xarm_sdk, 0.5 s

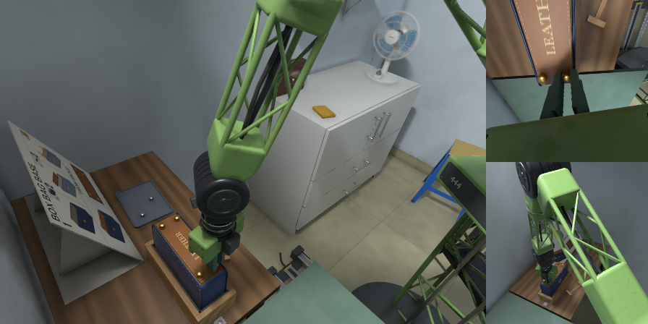R 783 74 146, 0 0 -100, -69 -72 0, 13. Base. Camera 810 444 730, -13 -77 -62, -99 8 9
arm.set_servo_cartesian([783.3, 73.9, 145.9, -180.0, 0.1, -43.6])
arm.set_gripper_position(109)
base.move(0.0, 0.0, 0.0)

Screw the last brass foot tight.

arm.set_servo_cartesian([783.1, 73.7, 146.9, -180.0, 0.1, -90.7])
arm.set_gripper_position(0)
base.move(0.1, 0.1, 0.0)
